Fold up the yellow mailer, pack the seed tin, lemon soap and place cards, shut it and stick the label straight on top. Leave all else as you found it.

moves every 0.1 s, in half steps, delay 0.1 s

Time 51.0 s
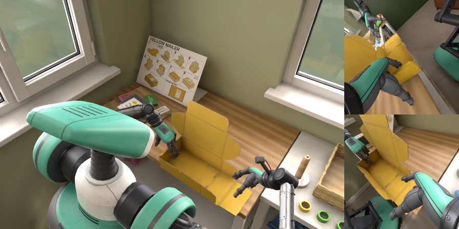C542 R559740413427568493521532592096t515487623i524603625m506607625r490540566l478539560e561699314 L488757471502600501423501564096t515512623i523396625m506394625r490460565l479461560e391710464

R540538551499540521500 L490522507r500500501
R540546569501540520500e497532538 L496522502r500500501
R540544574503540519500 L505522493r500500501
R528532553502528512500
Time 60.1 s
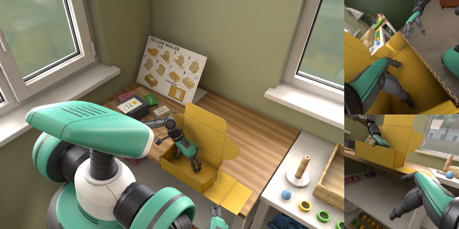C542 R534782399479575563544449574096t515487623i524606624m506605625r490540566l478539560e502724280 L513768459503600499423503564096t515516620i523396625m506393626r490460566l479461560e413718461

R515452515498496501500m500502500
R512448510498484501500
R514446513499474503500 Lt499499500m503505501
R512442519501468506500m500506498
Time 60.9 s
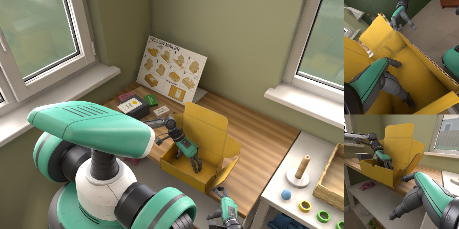C542 R537763407453569555537459584096t515487623i522603625m506608625r490540566l478539560e533712283 L513768459503600499423503563096t515516620i523396625m506393625r490460566l479461560e413718461

R476480524497530551500i502505498
R477486521497534551500i502504499
R491488531497528542500 Lm503506501
R523492549493512526500
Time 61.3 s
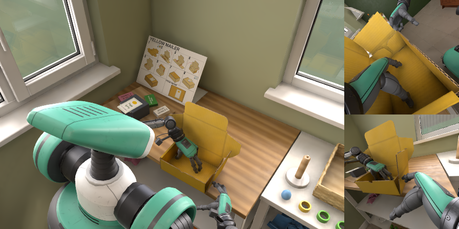C542 R532758412443551564564480574096t515487623i524608623m506606625r490540566l478539560e536710284 L513768459503600499423503563096t514516620i523396625m506393625r490460566l479461560e413718461

R551494564492500511500i502499500e577484566
R567496569489496506500e574480574 Lm503507502
R565496570489496506500i501499500e561486574 Lm503507502
R565492574489496506500e552490579
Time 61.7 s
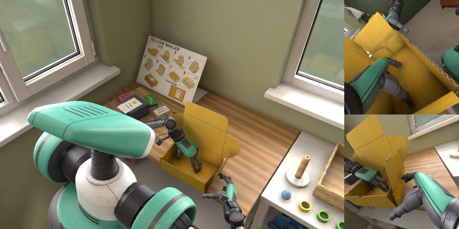C542 R541757424438549561566490574096t515487623i525607624m506606625r490540566l478539560e548709295 L513768459503600499423503563096t514516620i523396625m507393625r490460566l479461560e413718461

R565492583490496507500i500499500e545498587 Lt500500501m502507502
R558488587490494507500i499498501
R521492566491482505500t502505502i499499501 Lt501500500
R487490540487472505500
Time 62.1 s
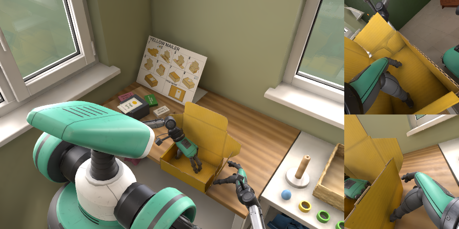C542 R551755441432549554562499578096t513485622i524606624m506606625r490540566l478539560e556709312 L513768459503600499423503563096t514517621i523396625m507394625r490460566l479461560e413718461

R478480523465476516500t503505502
R492468520445488528500t504505502 Lm501506502
R507464519434502543500
R507468519439514552500t504502501
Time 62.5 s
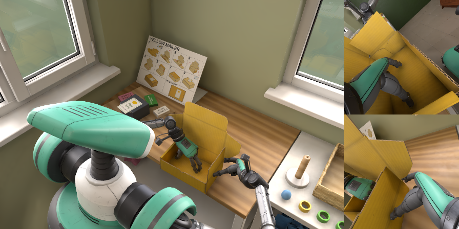C542 R548751444419550530548529583096t514489623i524605624m506606625r490540566l478539560e561705325 L513768459503600499423503564096t514516620i523396625m507394625r490460566l479461560e413718461

R499476516456528536500
R489486514472536512500
R479494511486538489500t504500500
R473502509494536476500 Lm501506502
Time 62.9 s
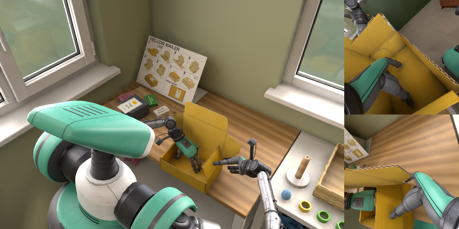C542 R548747447416542534554559560096t514489623i524605624m506606625r490540566l478539560e564700332 L513768459503600499423503564096t515516620i523396625m507394625r490460566l479461560e413718461

R471508506505530466500 Lm501506502
R471512504514522461500t504500500
R473514500521514462500
R475516499523506466500 Lm500506502
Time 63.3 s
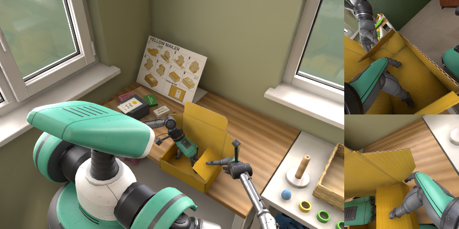C542 R545749449436558551577541549096t518489623i524606624m506606626r490540566l478539560e565696328 L513768459503600499423503564096t515516620i523396625m507395625r490460566l479461560e413718461

R481510498518500477500 Lt500497502m500504502
Rt498499500 Lt500497503m499503502
R490500503503498496500t496498500 Lt500497502
Rt494498499 Lm499502501
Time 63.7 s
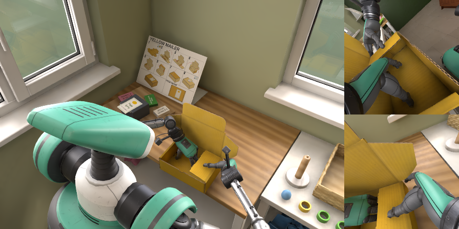C542 R544751448445560558582527551096t522489624i523607624m506606626r490540566l478539560e563700324 L513767459503600499423503564096t515515622i523396625m507396626r490460566l479461560e413718461

Rt493498499i501498501 Lt501496501m499501501
Rt492498499 Lt501496502
Rt492499499i502497501 L494504501t501495502m499501501
Rt491499499 L488480506m499500501
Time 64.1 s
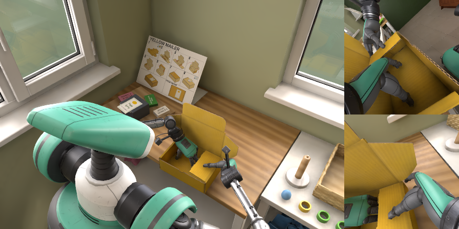C542 R544751448445560558582527550096t519488623i523607624m506606626r490540566l478539560e563700325 L513767459503600499423503564096t515514622i523396625m507396626r490460566l479461560e413718461

Rt492499499 L482440509510494515500t501495501m499500501
L482388514524484533500t500499500m499499499
L486364512526480538500t499502500m500498499e534424541
Rt494504501 L495366507514486518500
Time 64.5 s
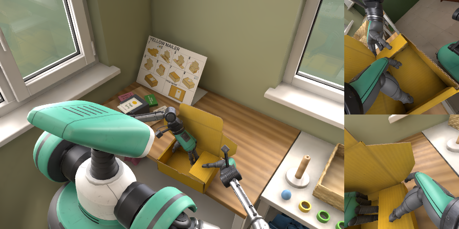C542 R543750449445560557582526551096t514485622i524604625m506606626r490540566l478539560e563700325 L509753461488599509420485558096t516509623i523396625m506396626r490460566l479461560e413713465

Ri500501500 L508404498498496496500
Rt497504501 L531454482487500484500t500501500
R498502501i499501500 L543504471485500481500
Rt499504501 L538546474485500481500
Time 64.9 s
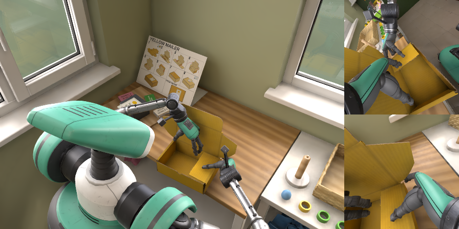C542 R543751449445561557582526551096t512486622i524606624m506606626r490540566l478539560e563700325 L513737459490599507417488555096t515512623i523396625m506394626r490460566l479461560e417705469

L523572484489500483500
Rt500504501 L512584492493500490500
R503500501501494502500 L505570497
R509498504500484509500t501501501e511474508 L502540499
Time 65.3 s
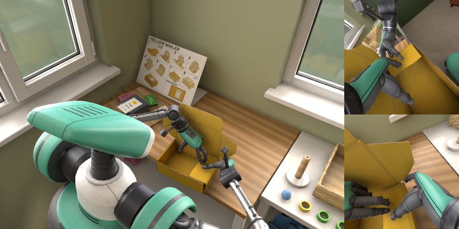C542 R543751449445561557582526552096t512489623i524604625m506606626r490540566l478539560e563700325 L518751456500600500417500556096t515512623i523396625m506394626r490460566l479461560e417712465

R520494508501476515500t502498500e515464515
R527490509500474518500e511472517 Lm500501500
R529490508503474519500e503494514
R534494496506472515500t501499500e494520505 L498502501m500501500
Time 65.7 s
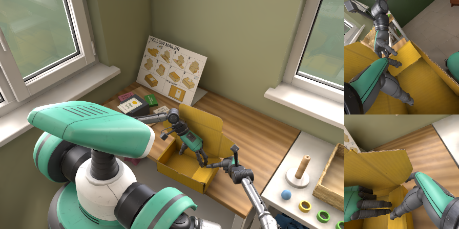C542 R546750449430554546569534564096t514488623i524604625m506606626r490540566l478539560e565695327 L518754456500600500417501556096t515512623i523396625m506393625r490460566l479461560e417714464

R542502481507468514500e487538497 Lm500501500
R534512462518470504500
R512536444538480483500
R487554435547492465500
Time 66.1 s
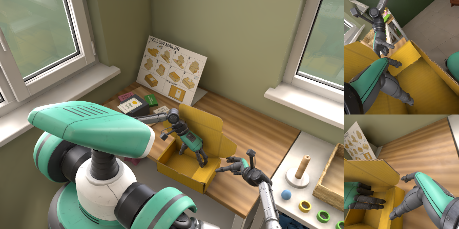C542 R552751444418546536552531580096t515488623i524604625m506606626r490540566l478539560e563701327 L518754456500600500417500556096t515512623i523396625m507394625r490460566l479461560e416714464

R464554449535502464500 Lm499501501
R457536473520504474500 L499504498
R464518496509502486500 L502512499
R478508505 L506526495498498496500
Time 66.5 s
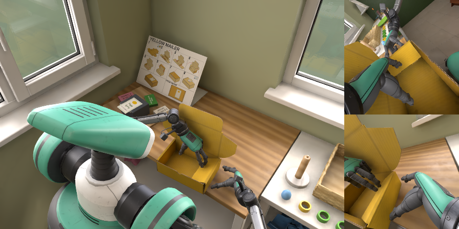C542 R546760436429553547556501583096t515488623i524604625m506606626r490540566l478539560e558707314 L518754456500600500417500556096t515512623i523396625m506394625r490460566l479461560e417714464

R490502507 L508542485492494488500
R493500504501500502500 L511548478490492485500
L516544478m501499500
R496498500 L523532479500498500500m501498500
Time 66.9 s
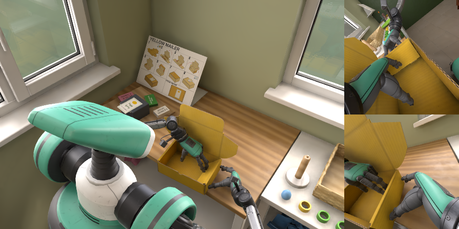C542 R544761437430553547556500583096t515488623i523605625m506606626r490540566l478539560e558708314 L520762453508600495415509552096t515512623i523396625m506396626r490460566l479461560e414719461

R496500502i500502499 L526520480503500505500i501498499
R497500504i501502499 L525508483i501497499m501497499
R495500503 L523504484500500500500
R491500505 L523504484498500496500i500494498m500492498
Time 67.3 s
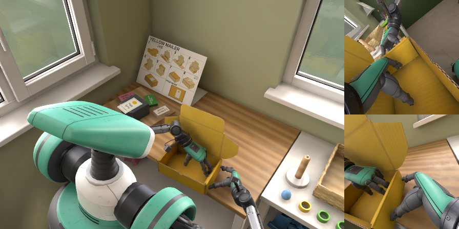C542 R545761437430553548556500583096t513487622i522604625m506606626r490540566l478539560e558708314 L524765450507600496415508552096t515512623i524400626m507400627r490460566l479461560e418720459

R488502506t504502501i503503499 L521502485496502493500i500491497m500489498
L518498486494502489500i500488496m500485497
R483506506t506502501i505504499 L514494488492502488500i501486495m500482497e495504496
Rt507502501 L511490490i501486495m501481496e500498500
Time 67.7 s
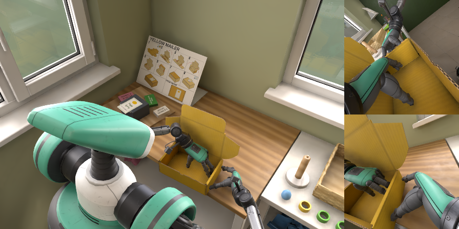C542 R545760437430553548557500582096t512487622i521605625m506606626r490540566l478539560e558707314 L527765448513599492416515552096t515513623i523399626m506403627r490460566l479461560e419722458

Rt506502501i505503499 L507490492503500505500i501488495m501481495
R487500505t506502501 L507494492509500513500i501493497m501483495
R487496505i505501500 L509498491511502517500m501483495
R488494506 L510504488510502515500m501483495
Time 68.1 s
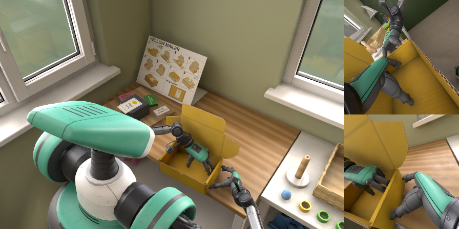C542 R545761437430553548556501583096t514488623i522608624m506606626r490540566l478539560e558707314 L527764448509599495415510551096t515513623i524393624m506397626r490460566l479461560e420721459

R486492507 L508510489507502514500i501496498m500483495
R486492507t508500501i507499501 L508510489506502512500m500482495
Ri507498501 Li500497499
Rt510499500i508497501 L506504490i500501500m501481494
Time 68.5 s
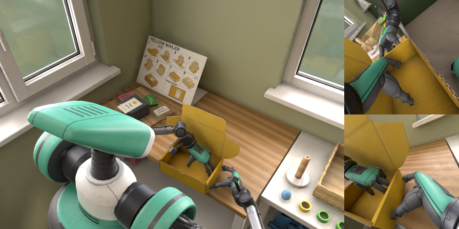C542 R545760437430553548557501582096t512489623i522609623m506606626r490540566l478539560e558707314 L527765448502600499414502552096t515512623i524392623m506396626r490460566l479461560e423719459

Ri508497501 Li500502501
Rt511499500i508496501 Lm501481494
Rt511499500i509496502
Rt512499500i509495502 Lm501481493
Rt513499500i509494502
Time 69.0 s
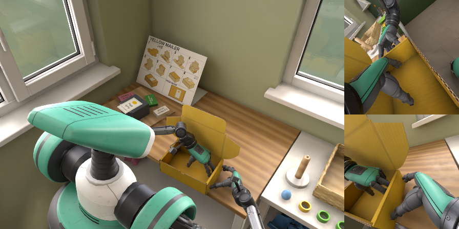C542 R545760437431554548557501582096t513489623i522609623m506606626r490540566l478539560e558706314 L527766448502600499414502551096t515512623i524394624m506395626r490460566l479461560e423719459

Rt513499500 Lm500481493
Rt513499500i508494502
R481496507t512500500i508494502 L504498491m500480493
R481498507t511500500 L502494495
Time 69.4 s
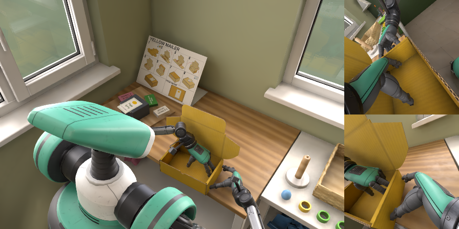C542 R546760437431554548557501582096t514487623i523607624m506606626r490540566l478539560e558706314 L527766448502600499414502552096t515512623i524394624m507395626r490460566l479461560e423719459

R482500509501500502500i508494502 L504494498502506504500
R484500513501504502500 L509496504502510504500
R485498515500508500500t507502501i505494502 L515496508501514502500m499481494
R488498515500510500500t506503501i504495502 L515496508501514502500
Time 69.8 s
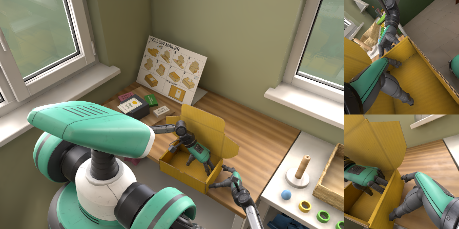C542 R546761437432553550560500580096t516486622i527606624m506606626r490540566l478539560e558706314 L527765450501600500416501555096t515512623i524394624m507394625r490460566l479461560e424718459

R486498512503506501500i503495502 L513496504501510502500
Rt505504501 L510496497501506502500
R483498506t506505501i503496501 Lm499483494
Rt504505501i502495502
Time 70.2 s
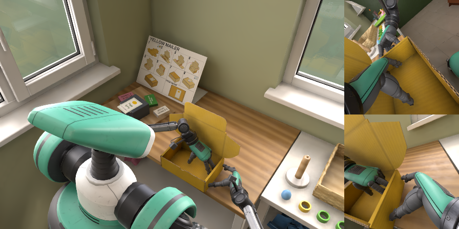C542 R546761438435553554564500577096t515486622i526606624m506606626r490540566l478539560e559704315 L528765452500600500419501559096t515512623i524394624m507392625r490460566l479461560e426717459

R486498507500498500500t504505501
Rt502505502i502494502 Lm499484494
Rt502506502
Rt502506502
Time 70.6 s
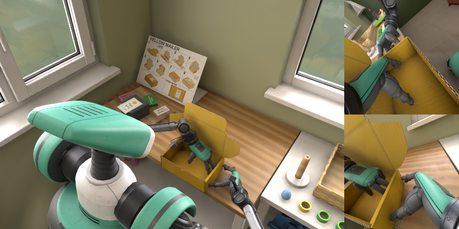C542 R546760439435553554564500577096t513486622i524606624m506606626r490540566l478539560e560703315 L528765452500600500419500559096t515512623i524394624m506392625r490460566l479461560e427717459

Rt504506502 Lm500485494
Rt506506502i502495502
Rt507506502
Rt507507502 Lm501484495 B501502500
